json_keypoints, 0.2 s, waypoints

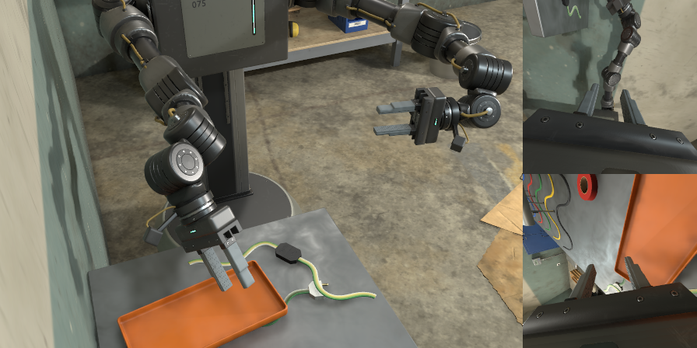R 855 -210 100, 61 25 -75, -62 -44 -65, 52. L 620 184 170, -18 -98 3, -2 3 100, 40. Camera 1428 -352 809, -73 25 -64, 34 94 -2
{"right": {"points": [782.0, -240.4, 190.0, 877.1, -194.0, 123.0, 832.3, -225.9, 76.1]}, "left": {"points": [641.0, 302.5, 166.8, 618.9, 185.3, 199.7, 620.4, 183.5, 139.9]}}

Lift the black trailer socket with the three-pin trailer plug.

{"right": {"points": [782.8, -236.7, 187.4, 873.6, -184.5, 118.6, 839.9, -232.2, 76.0]}, "left": {"points": [650.4, 285.1, 153.8, 628.8, 167.9, 186.5, 630.3, 166.2, 126.7]}}
